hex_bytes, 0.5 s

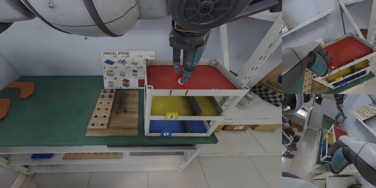R 523 191 196, 0 100 0, -95 0 33, 33, tips 21 31 153, 29 85 155, 6 85 154. L 135 191 302, 17 98 5, 1 5 -100, 4, tips 21 -44 153, 34 -67 154, 9 -69 154. Base. Head -1 42. Camera 593, 0 67 74, 100 0 0

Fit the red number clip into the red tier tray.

800800800800800800B828008008008008008008008008007BD81793E7C57F9766FFF800800800800800800800800800800800800800800
